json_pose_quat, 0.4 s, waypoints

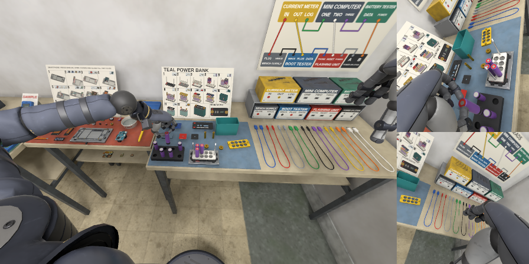R 445 -192 440, 0 0 -100, 100 0 0, 96, tips 15 -12 123, 21 106 124, 4 106 125, -13 107 122, -28 104 102. L 486 300 166, 0 0 -100, -86 51 0, 5, tips 18 -32 106, 18 -60 108, 7 -44 63, -10 -41 57, -22 -41 52. Base. Camera 126 28 620, 66 24 -71, 34 -94 0
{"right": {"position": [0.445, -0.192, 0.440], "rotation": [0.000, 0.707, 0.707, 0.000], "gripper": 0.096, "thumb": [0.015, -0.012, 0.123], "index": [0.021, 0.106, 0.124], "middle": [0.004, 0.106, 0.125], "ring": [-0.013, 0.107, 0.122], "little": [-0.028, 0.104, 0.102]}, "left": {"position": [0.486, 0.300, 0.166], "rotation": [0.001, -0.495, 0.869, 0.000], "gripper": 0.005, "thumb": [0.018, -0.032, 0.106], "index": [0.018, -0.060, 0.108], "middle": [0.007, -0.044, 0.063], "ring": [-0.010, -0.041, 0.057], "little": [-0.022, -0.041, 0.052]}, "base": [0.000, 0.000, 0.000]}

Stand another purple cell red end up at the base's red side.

{"right": {"position": [0.445, -0.193, 0.440]}, "left": {"position": [0.513, 0.212, 0.185], "rotation": [0.001, -0.511, 0.859, -0.003], "gripper": 0.000, "thumb": [0.019, -0.042, 0.101], "index": [0.020, -0.050, 0.102], "middle": [0.007, -0.045, 0.062], "ring": [-0.010, -0.042, 0.056], "little": [-0.022, -0.042, 0.051]}}
